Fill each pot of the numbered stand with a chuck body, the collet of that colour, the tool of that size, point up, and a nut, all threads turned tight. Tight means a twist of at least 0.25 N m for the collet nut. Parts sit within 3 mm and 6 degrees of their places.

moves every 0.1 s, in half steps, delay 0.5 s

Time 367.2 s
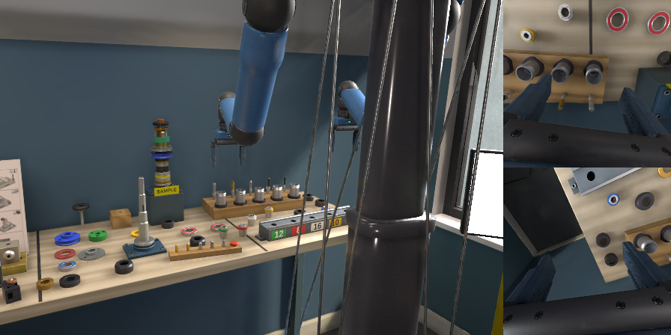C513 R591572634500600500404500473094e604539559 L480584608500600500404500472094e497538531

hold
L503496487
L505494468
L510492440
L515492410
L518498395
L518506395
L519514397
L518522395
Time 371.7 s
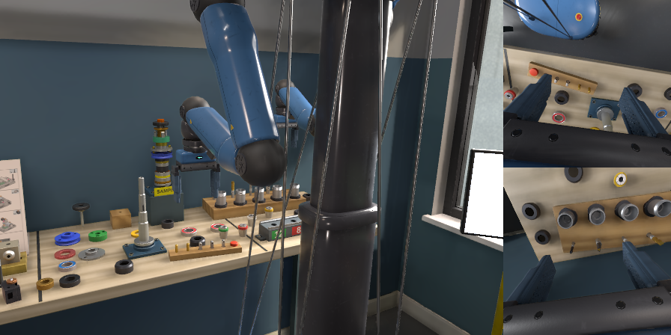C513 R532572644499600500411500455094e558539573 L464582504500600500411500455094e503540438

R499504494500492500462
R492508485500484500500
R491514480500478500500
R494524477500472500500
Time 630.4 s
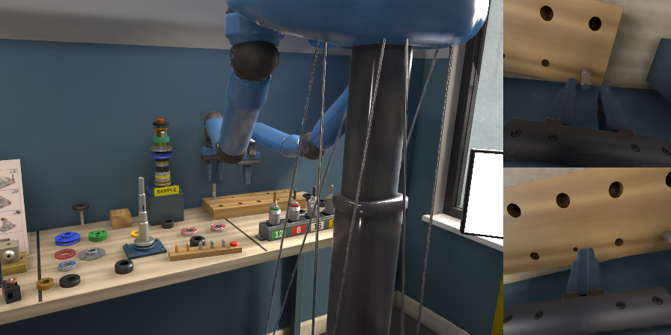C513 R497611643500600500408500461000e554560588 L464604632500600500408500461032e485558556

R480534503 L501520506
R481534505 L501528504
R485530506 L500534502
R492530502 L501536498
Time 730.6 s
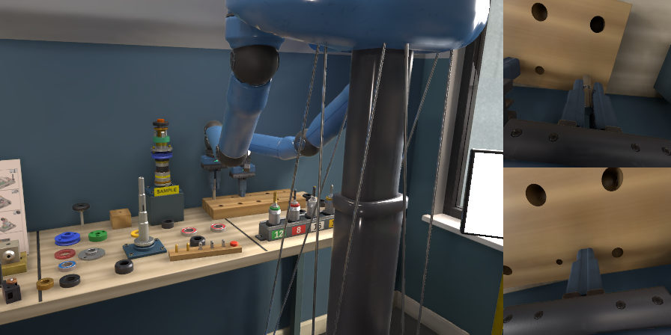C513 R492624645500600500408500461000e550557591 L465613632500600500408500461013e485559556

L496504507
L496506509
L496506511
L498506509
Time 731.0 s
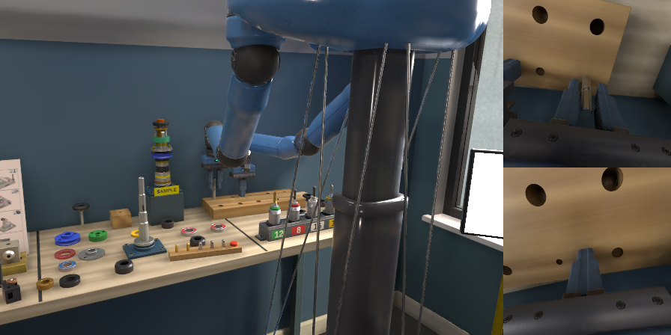C513 R492624645500600500408500461000e550557591 L465612631500600500408500461024e485560555

hold
hold
hold
hold
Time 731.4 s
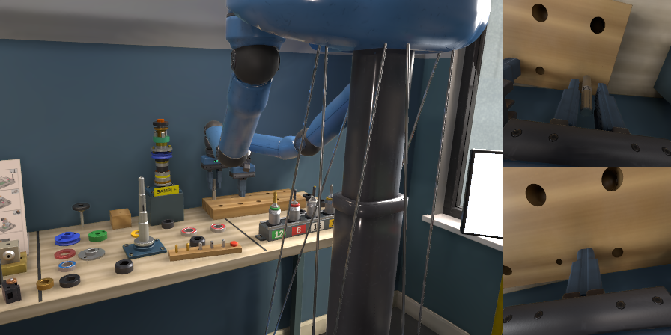C513 R492624645500600500408500461000e550557591 L465613632500600501408500461024e485560555

hold
L496506507
L496508509
L496506509
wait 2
L497504505498500500476
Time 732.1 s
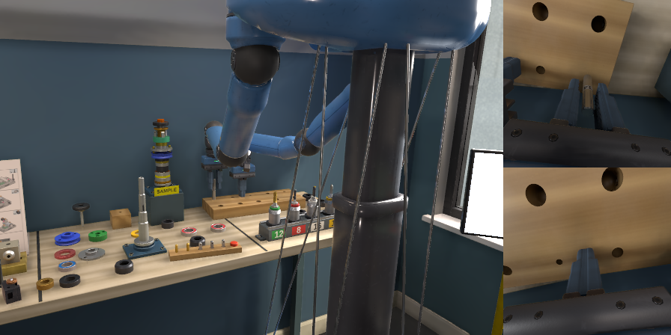C513 R492624645500600500408500461000e550557591 L465613632500600501408500461024e485559555

hold
hold
hold
hold
hold
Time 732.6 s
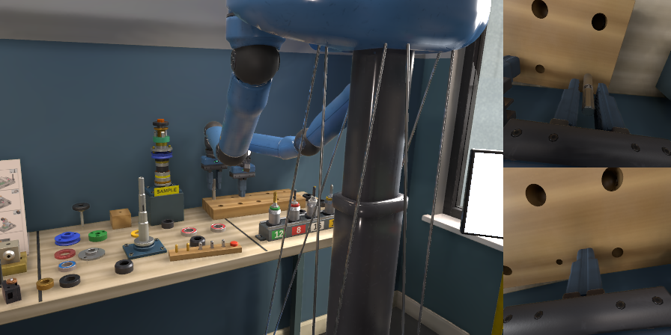C513 R492624645500600500408500461000e550557591 L465613633500600500408500461024e485559556

hold
hold
L498500507
L498496507
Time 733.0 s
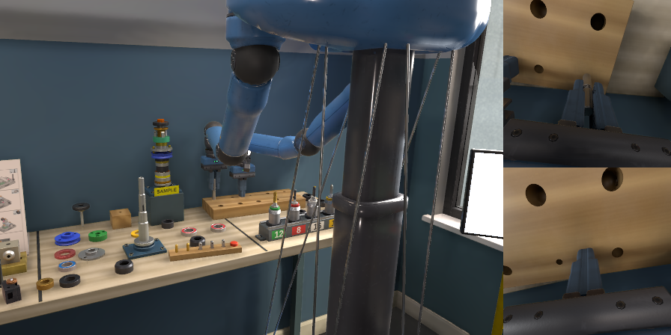C513 R492624645500600500408500461000e550557591 L464613632500600500408500461013e485558556

L498494507
L498490509
L498486509
L496484509
L496480509
L496478511
hold
L498476509
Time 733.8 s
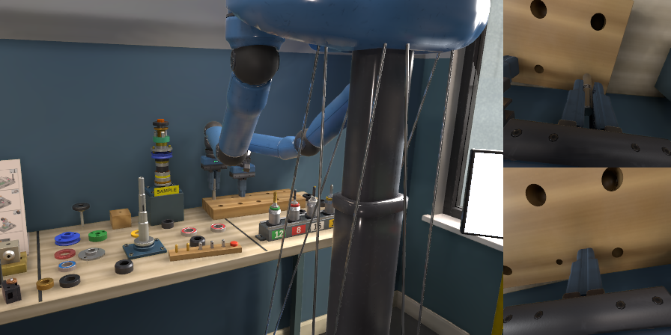C513 R492624645500600500408500461000e550557591 L464613632500600500408500461013e485559556

hold
hold
hold
hold
hold
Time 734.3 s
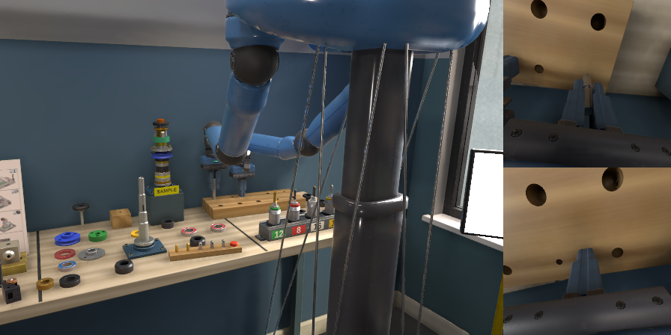C513 R492624645500600500408500461000e550557591 L464613633500600499408500461013e485558557

hold
hold
hold
hold
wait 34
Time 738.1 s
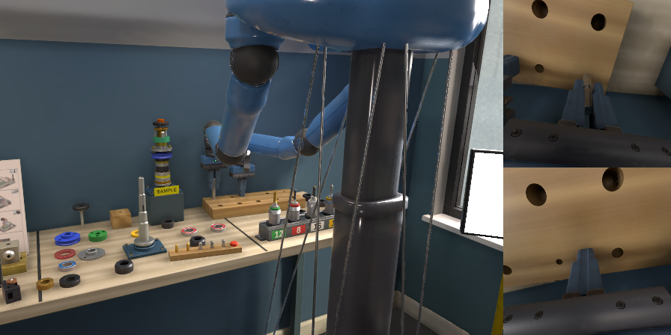C513 R492624645500600500408500461000e550557591 L464613633500600499408500461013e485558557

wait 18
L499480504
hold
hold
hold
hold
hold
hold
hold
hold
hold
hold
hold
L499480504
hold
hold
hold
hold
hold
hold
hold
hold
hold
hold
L499480504
hold
hold
hold
hold
hold
hold
hold
hold
hold
hold
L499480504
hold
hold
hold
hold
hold
hold
hold
hold
hold
hold
L499480504
hold
hold
hold
hold
hold
hold
hold
hold
hold
hold
L499480504
hold
hold
hold
hold
hold
hold
hold
hold
hold
hold
L499480504
hold
hold
hold
hold
hold
hold
hold
hold
hold
hold
L499480504
hold
hold
hold
hold
hold
hold
hold
hold
hold
hold
L499480504
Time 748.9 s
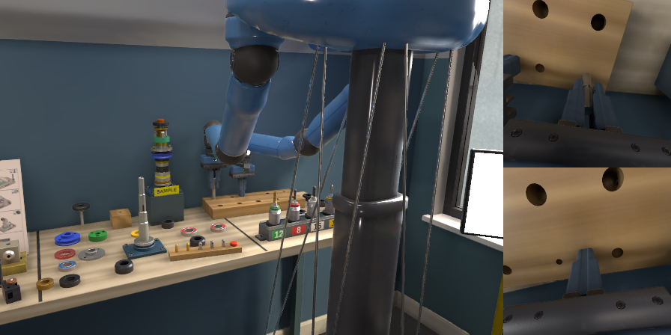C513 R492624645500600500408500461000e550557591 L464612633500600499408500461013e485558557

hold
hold
hold
hold
hold
hold
hold
hold
hold
hold
hold
L499480504
hold
hold
hold
hold
hold
hold
hold
hold
hold
hold
hold
L499480504
hold
hold
hold
hold
hold
hold
hold
hold
hold
hold
hold
L499480504
hold
hold
hold
hold
hold
hold
L499478504
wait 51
L499478504
hold
hold
hold
hold
hold
hold
hold
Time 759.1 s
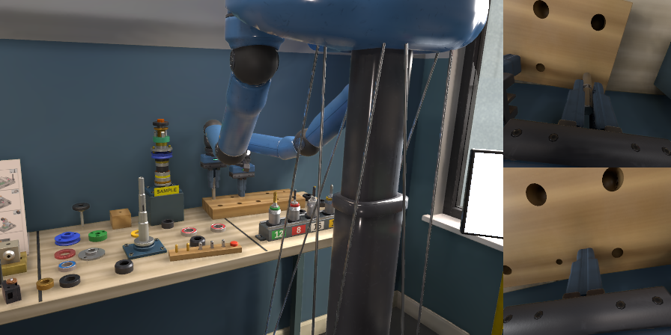C513 R492624645500600500408500461000e550557591 L464612633500600499408500461013e485558557

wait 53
L499478504
hold
hold
hold
hold
hold
hold
hold
hold
hold
hold
hold
hold
hold
hold
hold
hold
hold
hold
hold
hold
hold
hold
hold
hold
hold
hold
hold
hold
hold
hold
hold
hold
hold
hold
hold
hold
hold
hold
hold
hold
hold
hold
hold
hold
hold
hold
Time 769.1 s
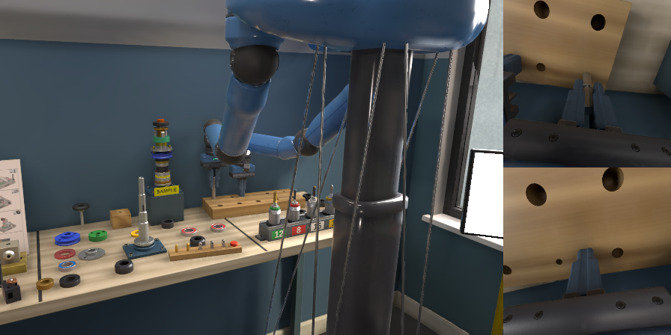C513 R492624645500600500408500461000e550557591 L464611633500600499408500461013e485558557

hold
hold
hold
hold
hold
hold
hold
hold
hold
hold
hold
hold
hold
hold
hold
hold
L499480504
hold
hold
hold
hold
hold
hold
hold
hold
hold
hold
hold
hold
hold
hold
L499480504
hold
hold
hold
hold
hold
hold
hold
hold
hold
hold
hold
hold
hold
L499480504
hold
hold
hold
hold
hold
hold
hold
hold
hold
hold
hold
hold
L499478504
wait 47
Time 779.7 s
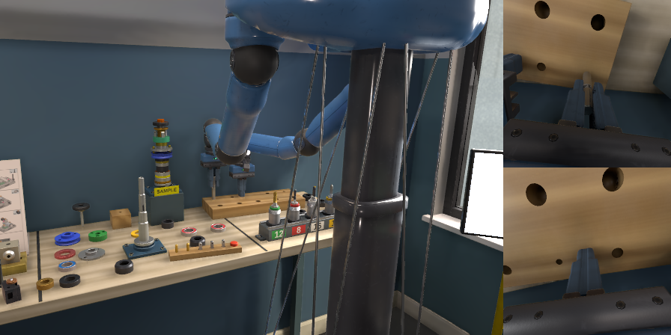C513 R492624645500600500408500461000e550557591 L464611633500600499408500461013e485558557

hold
hold
hold
hold
hold
hold
hold
hold
hold
L501478504
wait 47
L499478504
hold
hold
hold
hold
hold
hold
hold
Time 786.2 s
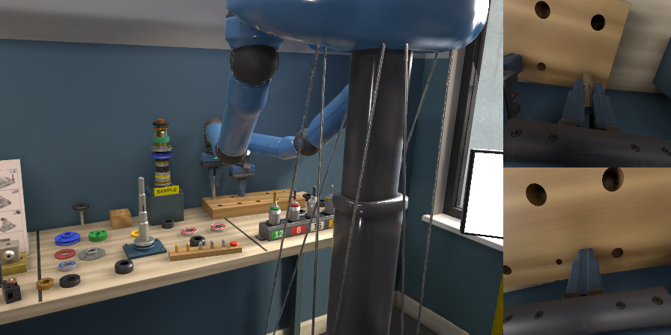C513 R492624645500600500408500461000e550557591 L464610633500600499408500461013e485558557

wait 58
L501478504
hold
hold
hold
hold
hold
hold
hold
hold
hold
hold
hold
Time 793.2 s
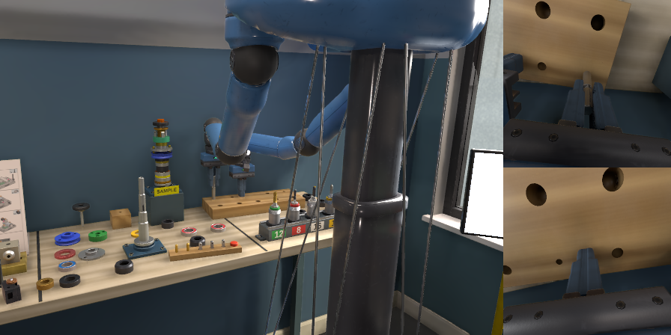C513 R492624645500600500408500461000e550557591 L464610633500600499408499461013e485558557

hold
hold
hold
hold
hold
hold
hold
hold
hold
hold
hold
hold
hold
hold
hold
hold
hold
hold
hold
hold
hold
hold
hold
hold
hold
hold
hold
hold
hold
hold
hold
hold
hold
hold
L499478504
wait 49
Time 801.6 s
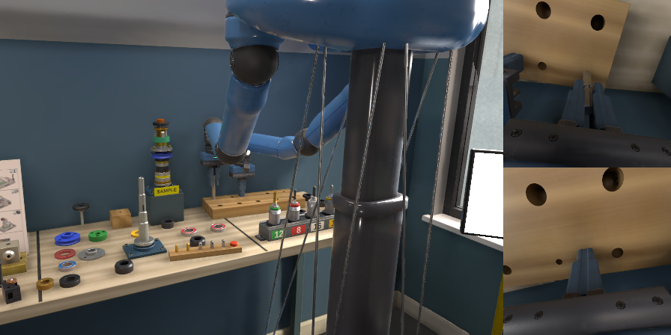C513 R492624645500600500408500461000e550557591 L464610633500600499408500461013e485558557

hold
hold
hold
L501478504
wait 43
L499478504
hold
hold
hold
hold
hold
hold
hold
hold
hold
hold
hold
hold
hold
hold
hold
hold
hold
hold
hold
hold
hold
hold
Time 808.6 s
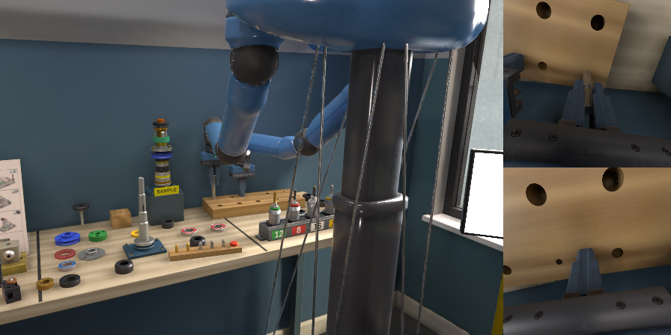C513 R492624645500600500408500461000e550557591 L464609633500600499408500461013e485558557

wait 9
L500510498
hold
hold
hold
hold
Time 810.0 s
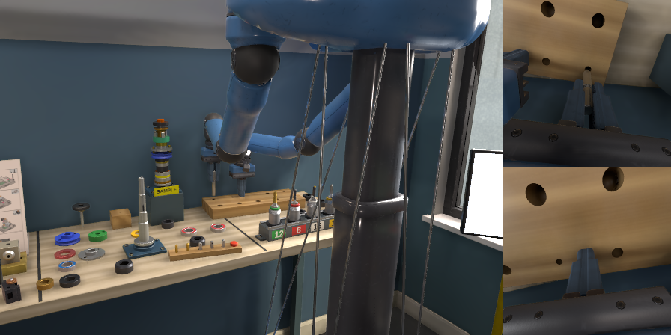C513 R492624645499600501408499461000e550556591 L464605634499600501408500461013e485557558

hold
L497502505
hold
hold
hold
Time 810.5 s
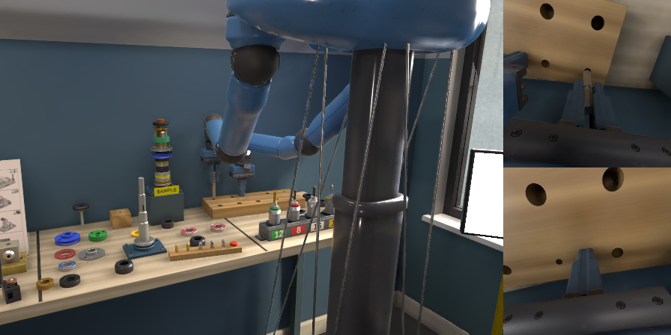C513 R492624645499600501408500461000e550557591 L464606633500600500408500461013e485557557

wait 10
L499500502
hold
hold
hold
L499498504
L499492504
L499488504
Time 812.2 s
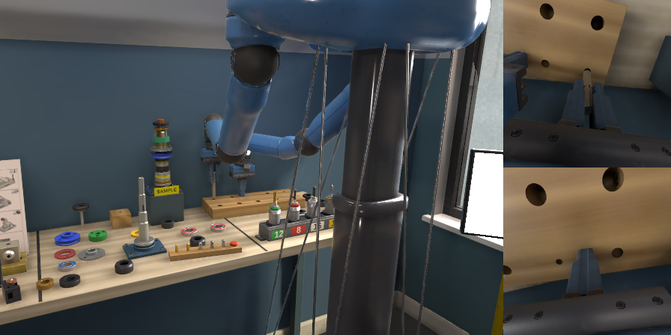C513 R492624645499600501408500461000e550557591 L464606633500600500408500461013e485557557

L497490505
L497490505
L497490503
hold
L499500504
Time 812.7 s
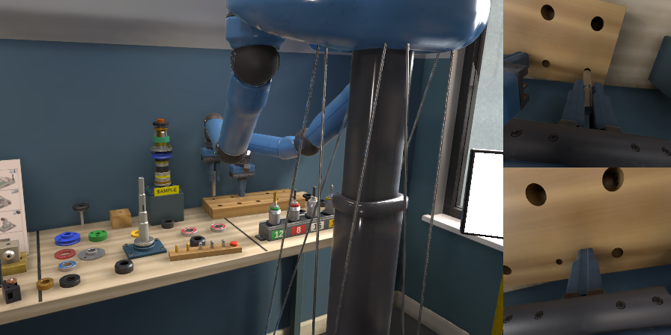C513 R492624645499600501408500461000e550557591 L464605633500600500408500461013e485557557

hold
hold
R509516494
R509494494
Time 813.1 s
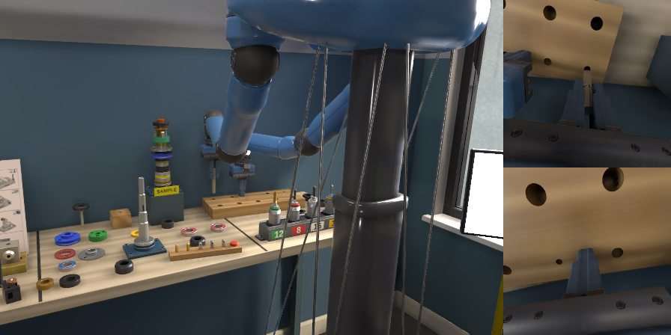C513 R492624645499600501408500461000e550557591 L464602633500600500408500461013e485557558

R507468494
R507446496
R530456487
R556480476
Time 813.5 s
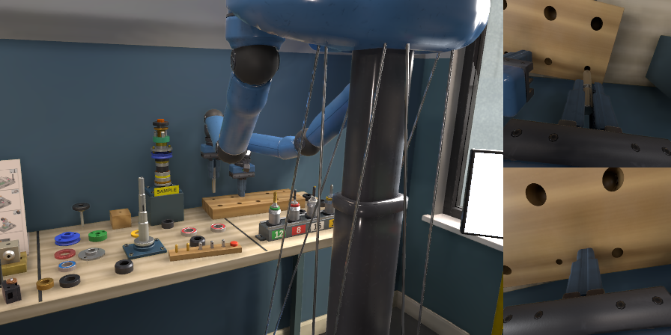C513 R492624645499600501408500461000e550557591 L464602633500600500408500461013e485557558

R578496467
R592500462 L502500500
R597500460 L507498494500494500500
R599500460 L516494488500488500500
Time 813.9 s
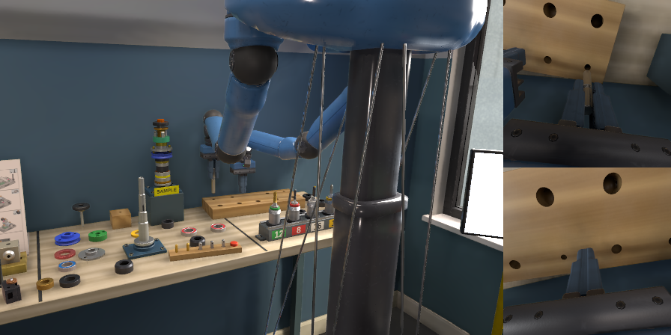C513 R493618645500600500408500461000e551559589 L464602634500600499408500461013e485557558

R599500460 L528494479500478500500
R599502458 L538498470500470500500
R599502458 L542504467500466500500
R599502460 L542510467500466500500
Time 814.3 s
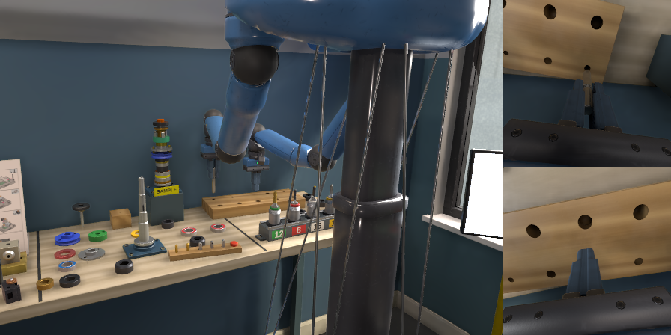C513 R509615638500600501408500461000e564570581 L464602634500600500408500461013e485557558

R599504460 L540514470500468500500
R595506461 L539520472500468500500
R586504465 L537526473500466498500
R577504469 L533532474500466498500
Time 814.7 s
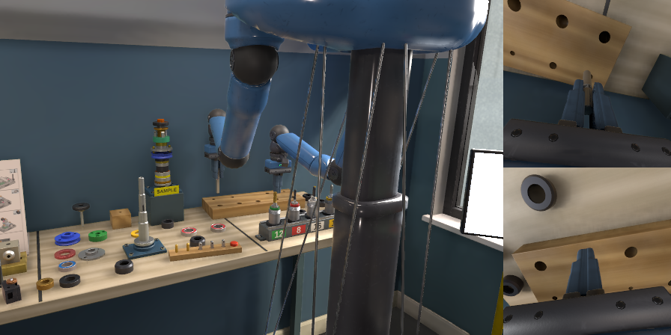C513 R530615630499600501408500461000e579578569 L470601629500600500415500447013e488561554

R560504475 L524534480500470500500
R541502482 L518532488500476500500
R522502491 L512536491500480498500
L508544492497486497500
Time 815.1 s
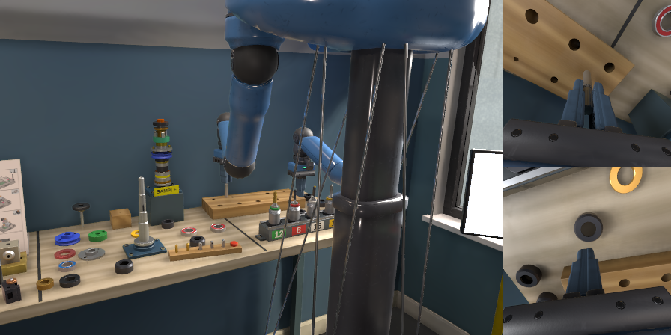C513 R552616621499600501408500461000e591582555 L479604623500600500432500427013e492567547

L503544495
L498536499495498497500
hold
hold
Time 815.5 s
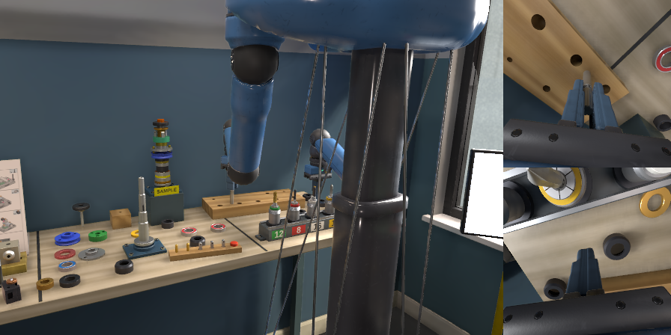C513 R565616615499600501408500461000e597582546 L484609619499600501450500413013e495570542

hold
hold
R498502507
R496502507
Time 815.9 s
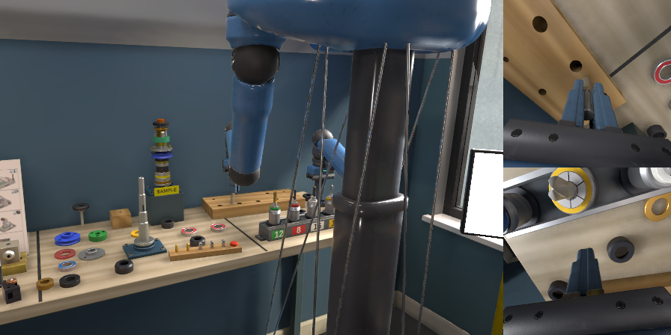C513 R567616615500600501408500461000e597583545 L485611618500600500457500410013e495570542

hold
hold
R497500505
R497494505e499494502 L498520499e500498492
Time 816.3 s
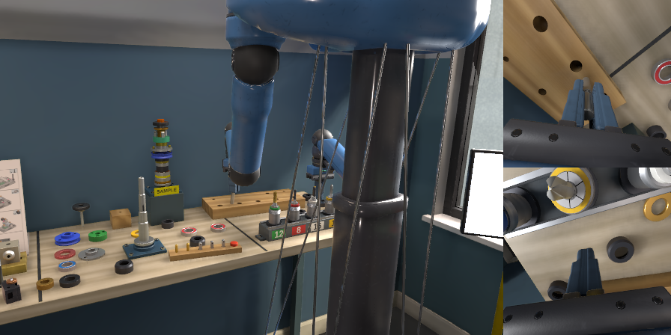C513 R567616615500600501408500461000e597583545 L485611618500600500457500410013e495571542

R497482505e499480502 L498506499e500486492
R499466502e499466502 L498488499e501470494
R498452500e499458502 L498464499e500460500
R500450498e499458502 L498448500e500456502
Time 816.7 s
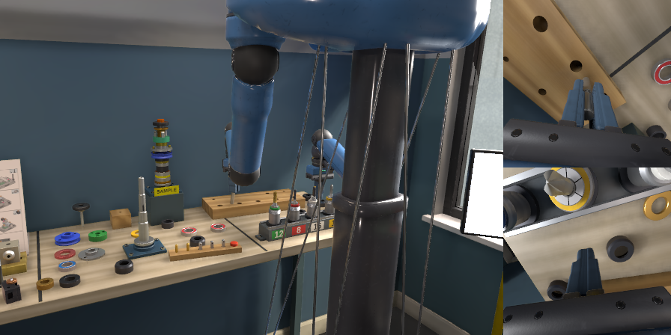C513 R566616615500600501408500461000e597583546 L485611618500600500457500410013e495571542

R501454498e499458502 L500448498e500458500
R502460500e500460500 L501456498e500460498
R500462500e500460500 L500462500e501460498
R500464500e500460500 L500464502e502460500
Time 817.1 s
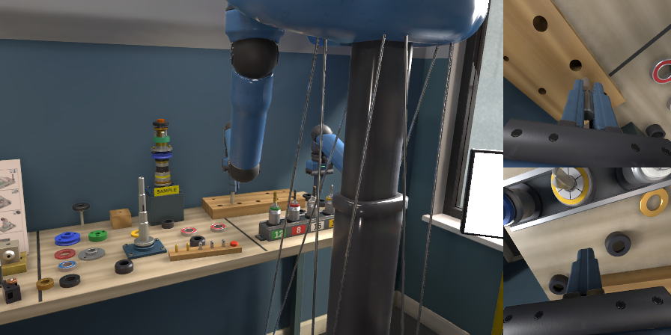C513 R566611616500600500408500461000e597579546 L485609618501600499457500410013e495567541

R500462500e500460500 L500462502e500460500
R500464500e500460500 L500464500e501462498
R500474500e501462498 L500474498e501464496
L500488498
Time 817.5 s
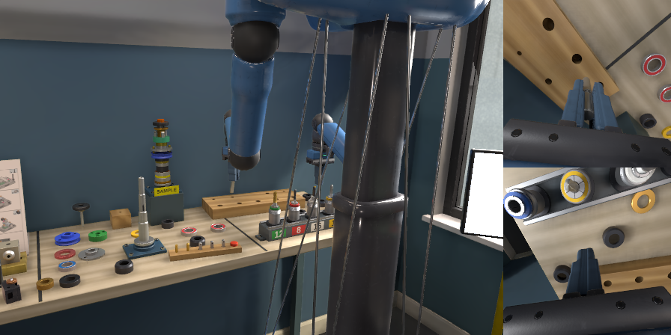C513 R566601616500600501408500461000e596570547 L485599618500600500456500410013e495558541

hold
hold
R500498500
hold
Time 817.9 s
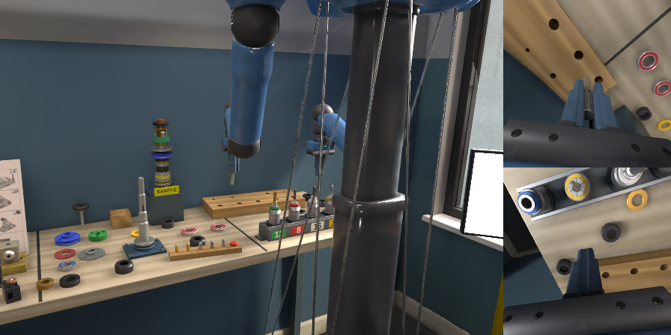C513 R566592616500600500408500461000e596561547 L485591618500600499456500410013e495549541

B500499499
B497498492
B492496481
B486494467
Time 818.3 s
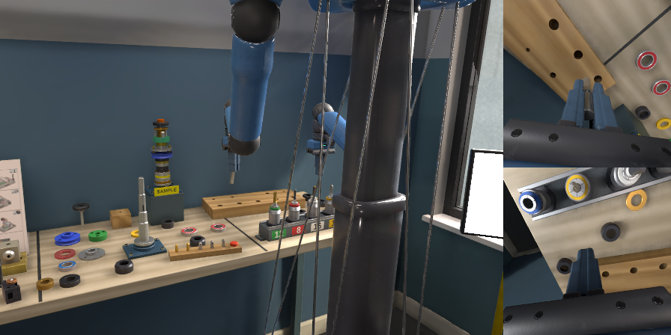C513 R566592616500600500408500461000e597558546 L485590618500600499456500410013e495547541

B481492456
B476490446
B473488437
L503496497502500501500 B470487431
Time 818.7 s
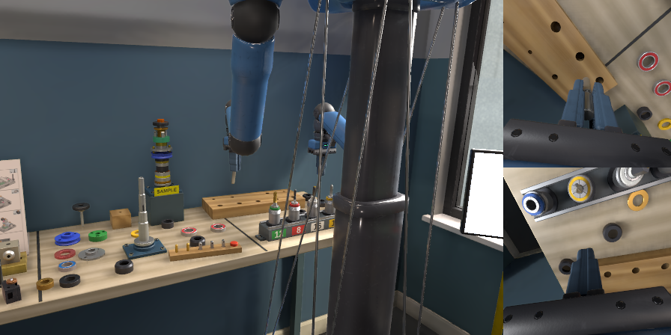C513 R568592615500600500407500462000e598558546 L487591619501600499455500411013e496547541

B469487428
B468487426
B469488426
B471488430
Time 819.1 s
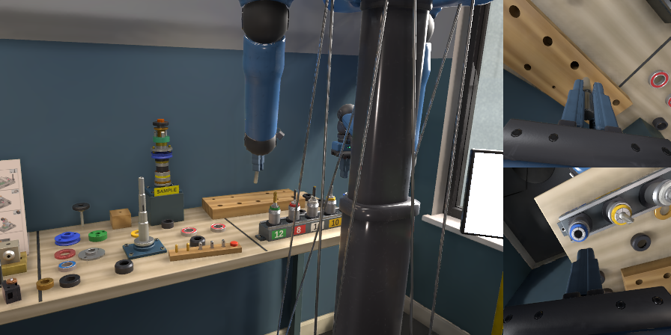C513 R592592606500600500403500476000e609558535 L512591622501600499442500418013e508547543

B473489436
B476490444
B480491453
L496500501 B486493464
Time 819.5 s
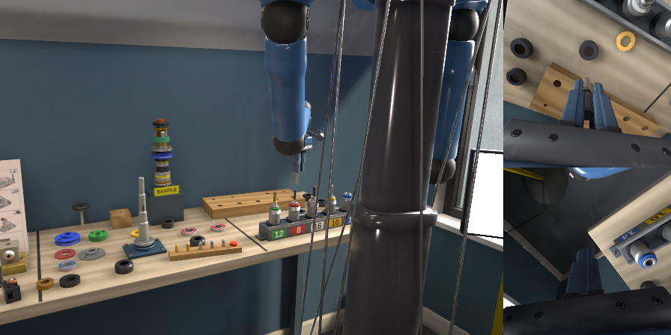C513 R625592586500600500400500498000e626558513 L551590619500600500426500433013e529547543

B491495476
B496498489
hold
hold
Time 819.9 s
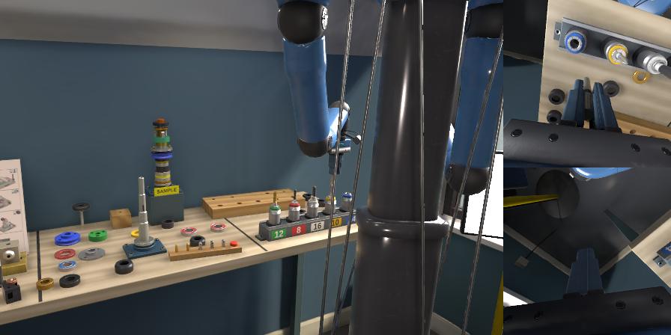C513 R649592563500600501401500517000e636558490 L582590610500600500414500448013e547547540

hold
hold
hold
L504502493493500498500
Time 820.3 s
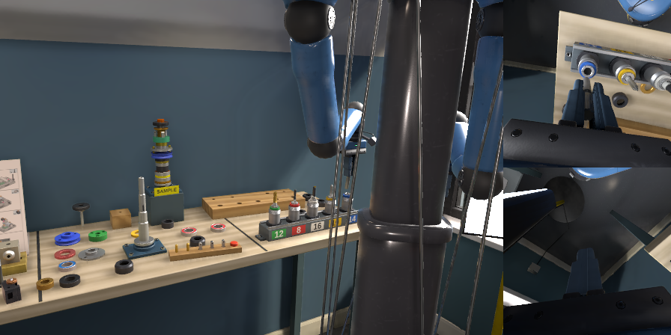C513 R655592555500600501403500523000e639558481 L592590605500600500411500454013e554547537

L504508491486500493500
L502512493484500492500
L503510495486500491500
L501504496490500494500
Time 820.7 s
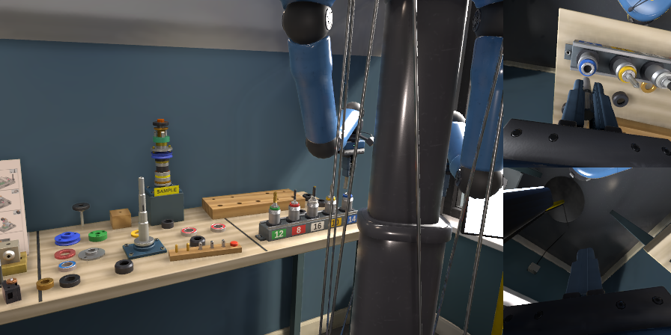C513 R655592556500600500403500523000e638558482 L591590606500600500411500453013e553547537

hold
hold
hold
hold
